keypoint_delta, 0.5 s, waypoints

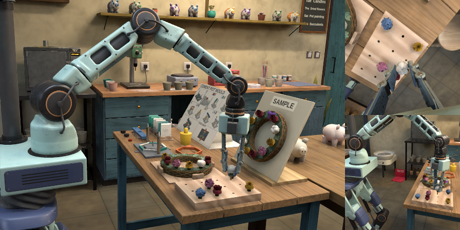R 216 428 1163, 1 100 1, 95 -1 -31, 33. Base. Camera 551, 1 21 98, 100 -3 0

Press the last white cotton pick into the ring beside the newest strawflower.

R398488652504499501493499498 B500500500
